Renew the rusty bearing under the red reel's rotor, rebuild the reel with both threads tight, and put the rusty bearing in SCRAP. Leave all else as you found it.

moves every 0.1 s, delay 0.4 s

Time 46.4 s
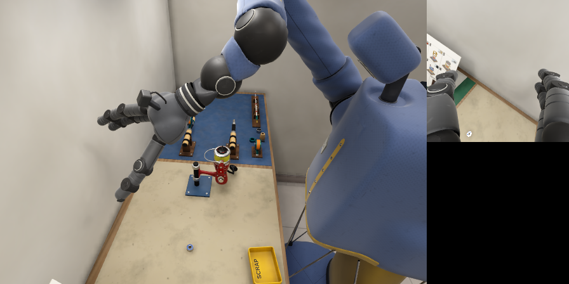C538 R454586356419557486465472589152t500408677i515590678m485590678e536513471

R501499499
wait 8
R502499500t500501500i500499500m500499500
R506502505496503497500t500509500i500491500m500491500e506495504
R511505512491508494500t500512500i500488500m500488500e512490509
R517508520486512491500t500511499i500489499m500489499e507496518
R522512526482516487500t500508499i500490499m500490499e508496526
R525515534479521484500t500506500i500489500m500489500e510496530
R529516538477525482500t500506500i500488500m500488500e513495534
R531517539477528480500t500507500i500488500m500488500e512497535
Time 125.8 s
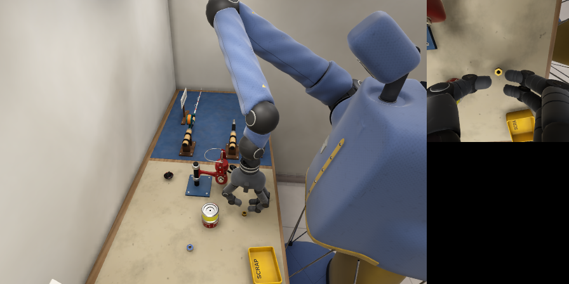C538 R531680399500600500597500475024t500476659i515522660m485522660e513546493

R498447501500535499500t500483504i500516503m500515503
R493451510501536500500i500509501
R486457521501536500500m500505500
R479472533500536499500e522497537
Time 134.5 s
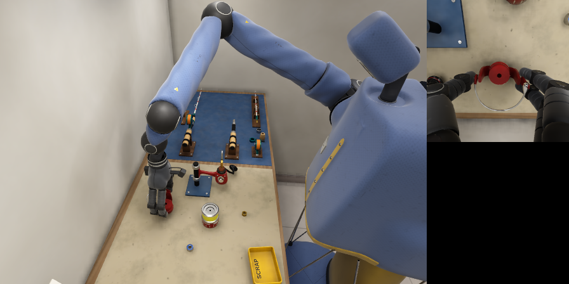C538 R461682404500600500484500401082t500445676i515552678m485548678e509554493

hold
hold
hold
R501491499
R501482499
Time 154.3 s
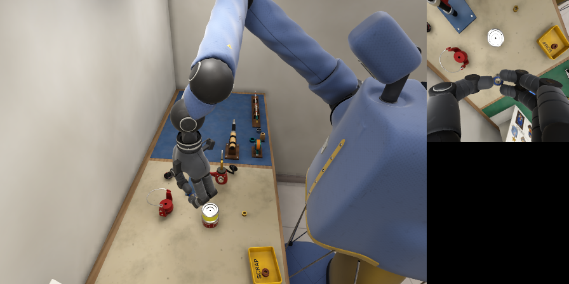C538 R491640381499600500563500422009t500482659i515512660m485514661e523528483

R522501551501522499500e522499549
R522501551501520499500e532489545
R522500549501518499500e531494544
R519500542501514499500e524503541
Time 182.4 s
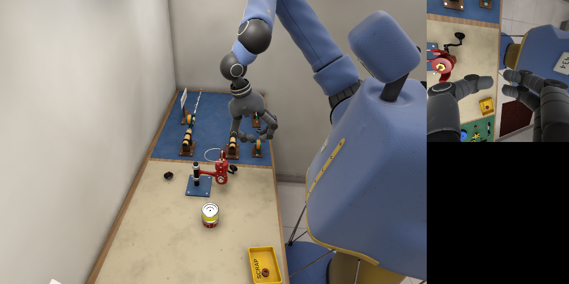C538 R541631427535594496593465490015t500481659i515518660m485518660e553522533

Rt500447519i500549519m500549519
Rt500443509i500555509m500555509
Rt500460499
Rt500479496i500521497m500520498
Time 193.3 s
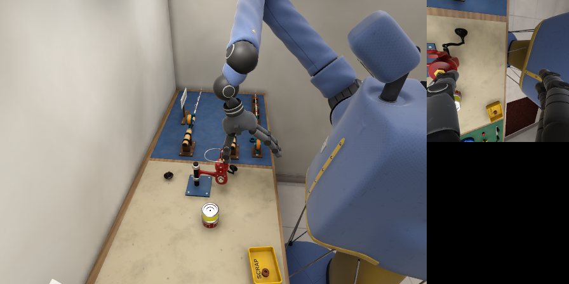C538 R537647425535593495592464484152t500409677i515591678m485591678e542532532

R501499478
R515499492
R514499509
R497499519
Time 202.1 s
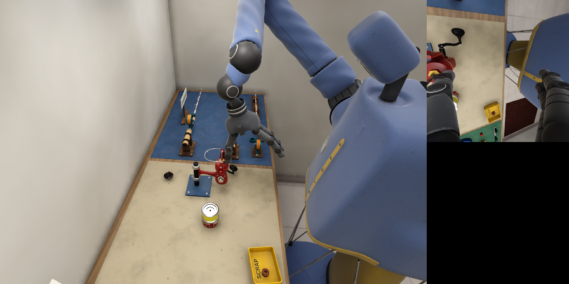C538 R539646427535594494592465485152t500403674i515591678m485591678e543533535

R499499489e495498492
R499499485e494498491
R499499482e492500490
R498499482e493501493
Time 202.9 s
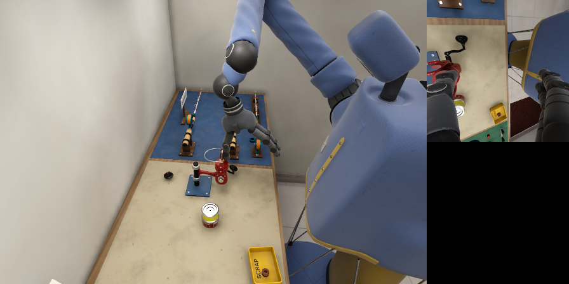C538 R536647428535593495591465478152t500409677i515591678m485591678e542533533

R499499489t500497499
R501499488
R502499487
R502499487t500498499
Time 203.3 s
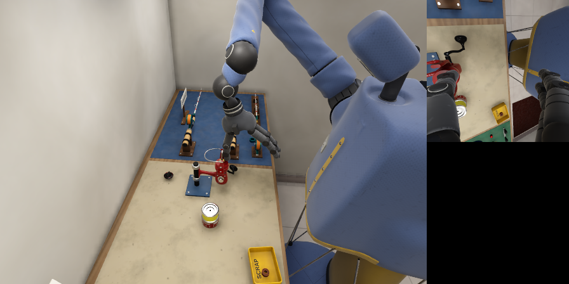C538 R536647427535593496590465475152t500410677i515591678m485591678e541532532

R502498487
R503497488t500501500
R505497489
R508497492t500504501
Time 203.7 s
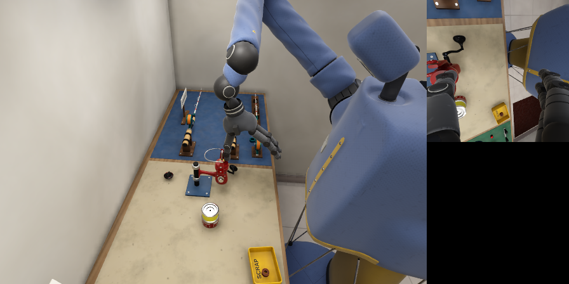C538 R537647426535593496590465473152t500406676i515591678m485591678e541533532

R509499501t500502501
R506499503
hold
hold
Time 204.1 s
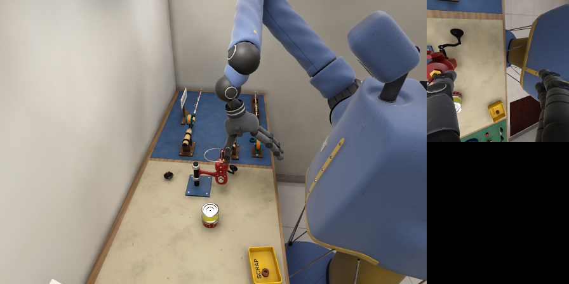C538 R538646423535593495592464481152t500407676i515591678m485591678e540533531

hold
R501490499
R502480501
R502469502e520484505
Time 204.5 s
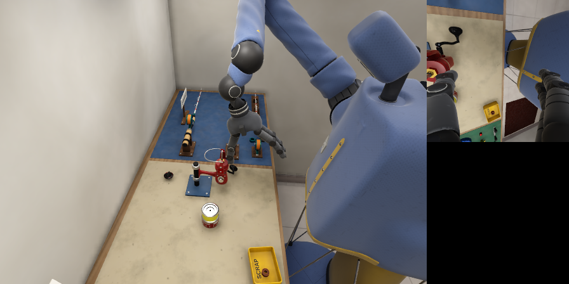C538 R540646424535593494592464485152t500408677i515591678m485591678e541533533

R500463500t500504500i500496500m500495500e522481502
R488469488501500502500t500512500i500488500m500487500e510482488
R474482475501500504500t500512500i500488500m500488500e495484473
R464495466501499506500t500510500i500489500m500489500
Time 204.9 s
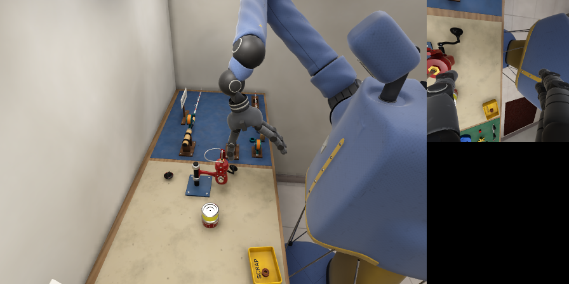C538 R540639425535593494592465485152t500408677i515591678m485591678e547529534

R461503464502500508500t500507500i500489500m500488500
R462507465502500509500t500506500i500489500m500488500
R463508466501500510500t500506500i500489500m500489500e485493460
R464513467501500511500t500507500i500489500m500488500
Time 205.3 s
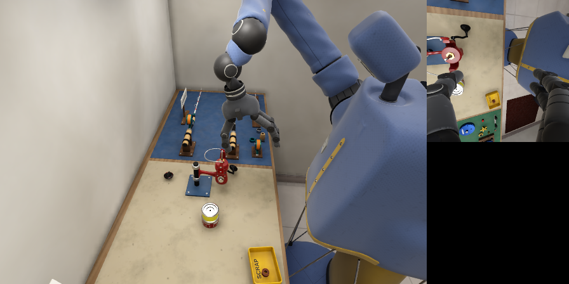C538 R530630416530595495594470486133t500421677i515577678m485576678e546522523

R465520468501500511500t500507500i500489500m500488500
R471532473501500510500t500508500i500489500m500488500
R478541479501500510500t500509500i500489500m500495500e478514473
R487547486501500509500t500509500i500495500m500495500e479517479
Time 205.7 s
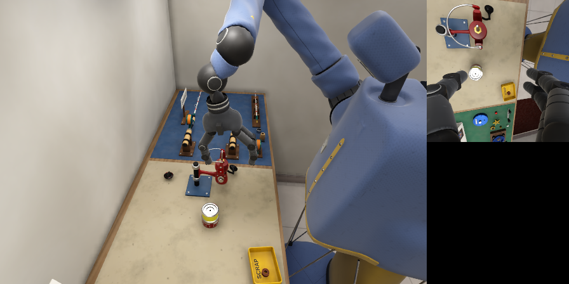C538 R513634402517599498597483485110t500430677i515563678m485562678e538519505

R494548492500500507500t500509500i500496500e478521486
R499543497500499505500t500509500m500497500
R501533499t500499500i500498500
R502518499t500502499i500495499m500495499
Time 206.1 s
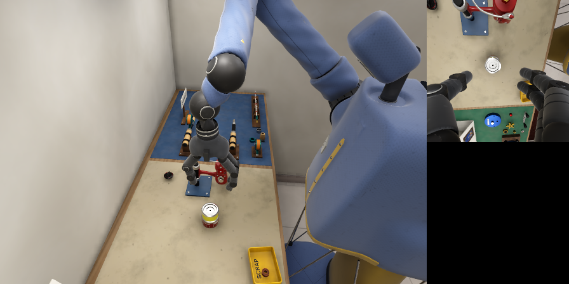C538 R502648393506600500599494485090t500439677i515551678m485552678e531522493

R501505499t500500499i500500499m500499500
Rt500504500i500498500m500498500
Rt500503500i500502500m500502500
Ri500499500m500499500
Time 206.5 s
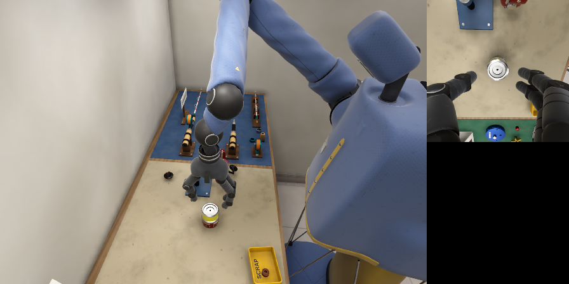C538 R501665392501600500599499486081t500445677i515549678m485549678e523530488

Rt500502500i500501500m500502500
Rm500501500
R500500500
hold
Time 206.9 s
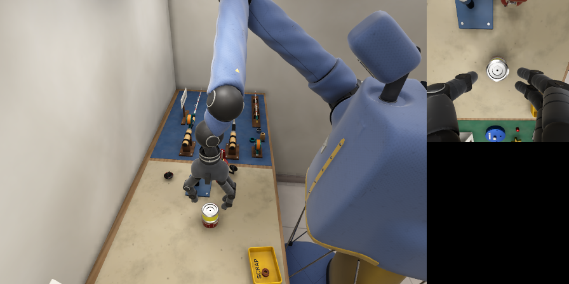C538 R501666392500600500599500486076t500449677i515547678m485547678e522531488

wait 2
R501510498t500502500i500499500m500499500
R500522498t500507499i500495500m500495500
R500526498t500503500i500498500m500498500e488515494
R500524499t500499500i500500501
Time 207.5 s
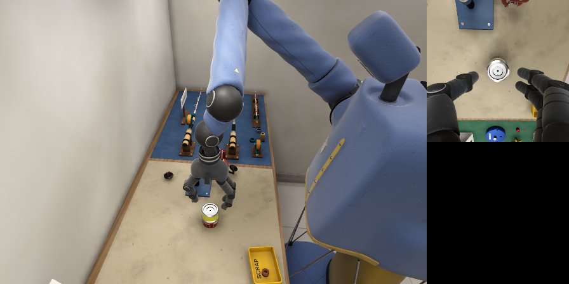C538 R501666392500600500599500486075t500450677i515548678m485548678e522531488

R502519499i500502500m500501500
R501514499i500501500
R501507499
hold
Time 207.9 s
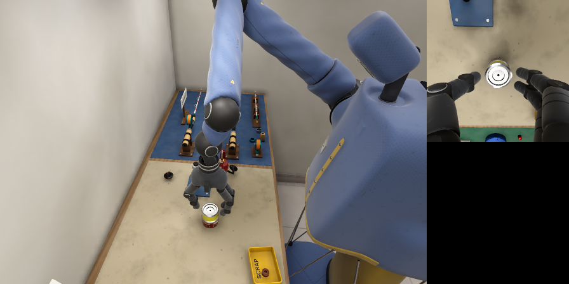C538 R501676392500600500599500486069t500454676i515546678m485545678e517537486

hold
Rt500504500i500496500m500496500
Rt500505500i500495500m500495500
Rt500505500i500495500m500495500
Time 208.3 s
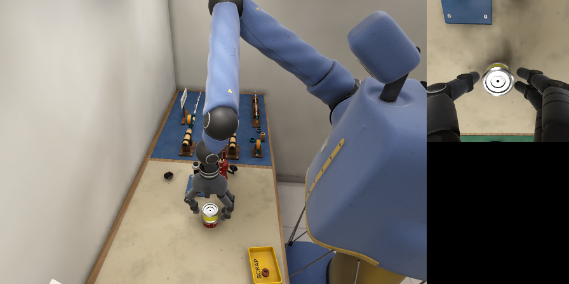C538 R501681392500600500599500486072t500452676i515546678m485546678e515540485

Rt500505500i500495500m500495500
Rt500505500i500495500m500495500
Rt500505500i500495500m500495500
Rt500505500i500495500m500495500
Rt500505500i500495500m500495500
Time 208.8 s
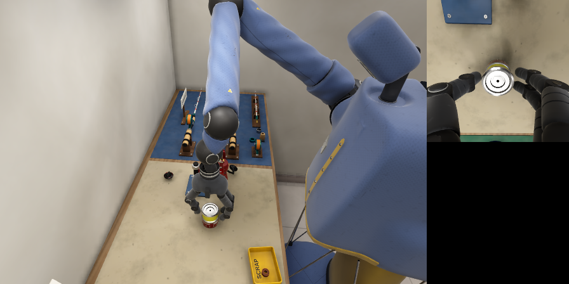C538 R501680392500600500599500486062t500457677i515542678m485541678e515540486

Rt500501500i500495500m500495500
Rt500499500i500495500m500500501
Ri500495500m500501500
Rt500501500i500499500m500499500
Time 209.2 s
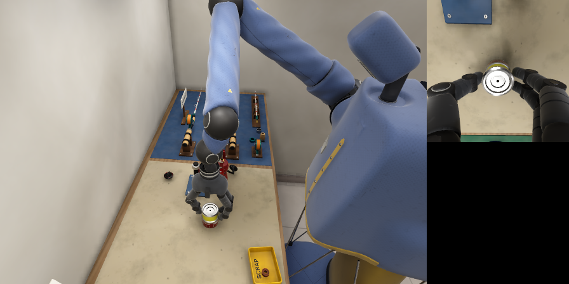C538 R501680392500600500599500486052t500462677i515537678m485536678e515540486

Rt500509498i500495498m500493498
Rt500517496i500490497m500487497
Rt500521494i500485496m500484496
Ri500485496
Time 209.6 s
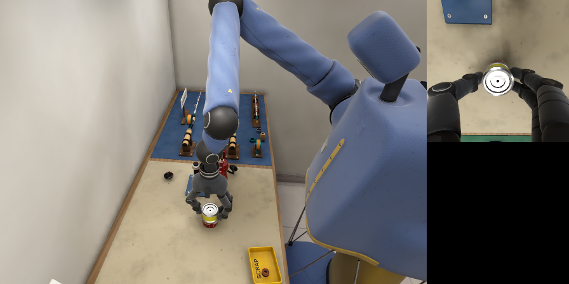C538 R501680392500600500599500486049t500462677i515532678m485535679e515540486

Ri500484496m500484496
hold
hold
R500493499
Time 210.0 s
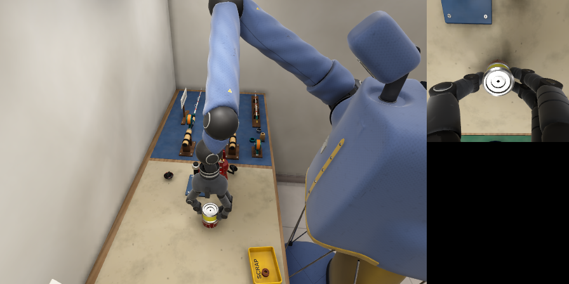C538 R501681392500600500599500486044t500465676i515531678m485533678e515540486

R500487499
R501480499
R501472499e512484504
R500461499e518477505
R501452498e522474507
R501448499e524474508
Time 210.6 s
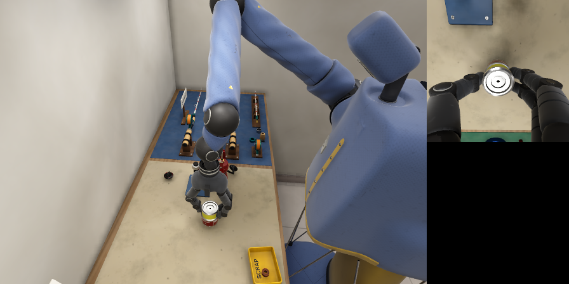C538 R501676392500600500599500486044t500465676i515531678m485532678e517537487

R500447499e525474508
R501447502500499500500e525475508
R502449506e526476511
R506456518501499500500
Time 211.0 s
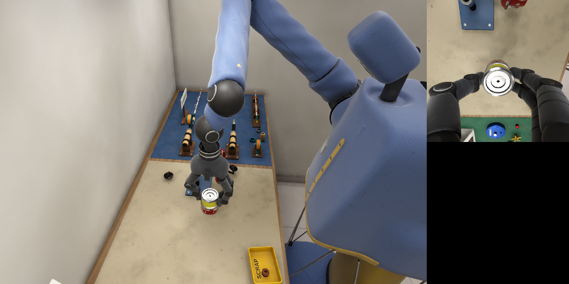C538 R501659392500600500599500486044t500465676i515531678m485532678e524529489

R510465531
R512479542500499499500
R513492548500499499500e524498544
R514499550e525500543
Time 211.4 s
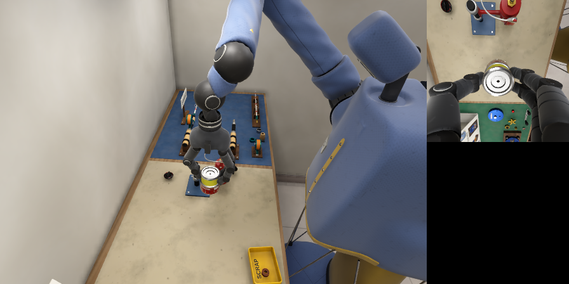C538 R502636394500600500599500487044t500465676i515531678m485532678e536517493

R514500546501499500500e524503541
R512501538e520504534
R510500530e516503526
R505499515
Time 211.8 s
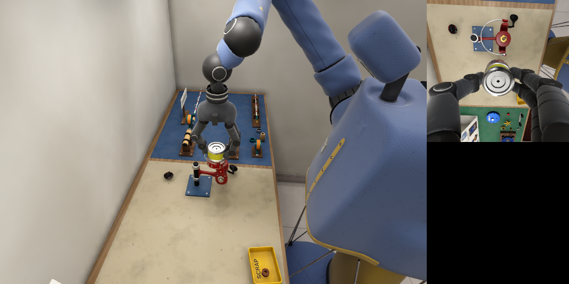C538 R508629417500600499599500488044t500465676i515531678m485532678e551513516

R502500503
R500500498
hold
R501500499
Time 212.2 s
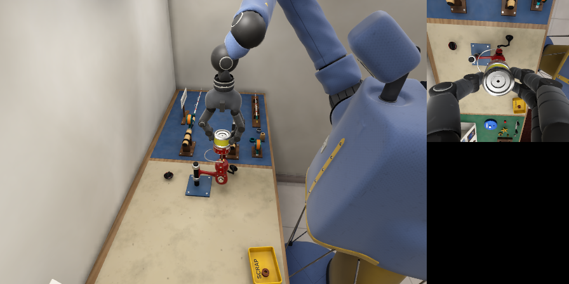C538 R511629430500600499599500489044t500465676i515531678m485532678e558514526

R501507499500500499500
R500514499500500498500
R500517499
R500516499500500499500
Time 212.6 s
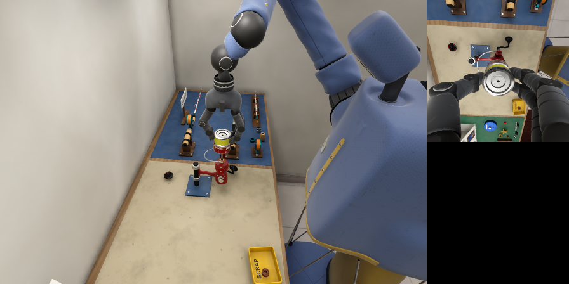C538 R511630430500600500599500489044t500465676i515531678m485532678e558514527

R501512499
R501508499
R501506498e498503502
R501505498e498503502
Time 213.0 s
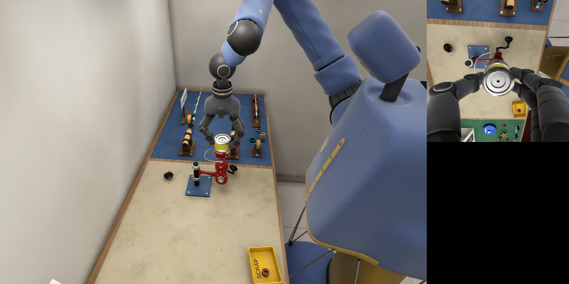C538 R511636431502600500599498489044t500465676i515531678m485532678e554517527

R501503499e499503503
Re499502503
hold
hold
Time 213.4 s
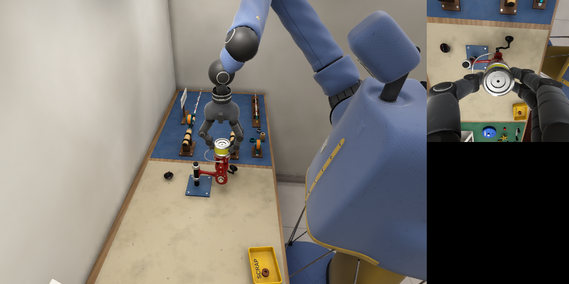C538 R511640431502600500599498489044t500465676i515531678m485532678e552519527

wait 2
R501506498
R501513498
R500514499
R500511499
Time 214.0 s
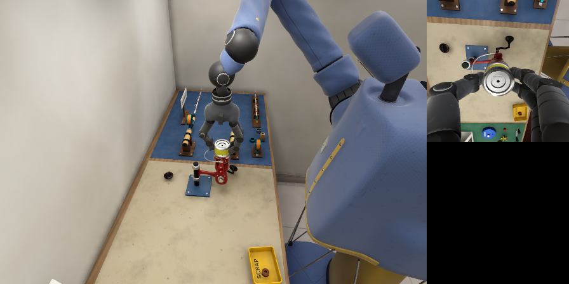C538 R511641431502600500599498489044t500465676i515531678m485532678e551520527

R501509499e496505502
R501506499e498503502
Re499502503
hold
